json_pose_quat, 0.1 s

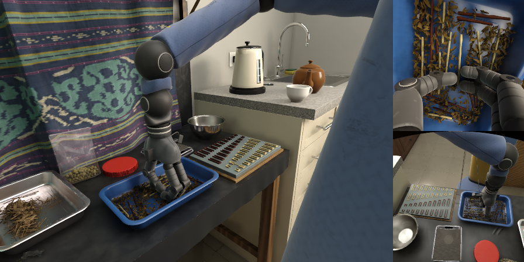R 572 138 6, 0 1 -100, -92 -39 -1, 4, tips 0 -14 159, 15 13 160, -15 13 160. Base. Camera 49 311 385, 83 -45 -34, -49 -87 -4
{"arm": {"position": [0.572, 0.138, 0.006], "rotation": [0.004, -0.834, 0.552, 0.000], "gripper": 0.004, "thumb": [0.000, -0.014, 0.159], "index": [0.015, 0.013, 0.160], "middle": [-0.015, 0.013, 0.160]}, "base": [0.000, 0.000, 0.000]}

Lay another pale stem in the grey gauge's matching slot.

{"arm": {"position": [0.572, 0.137, 0.005], "rotation": [0.004, -0.833, 0.553, 0.000], "gripper": 0.005, "index": [0.015, 0.013, 0.161]}}
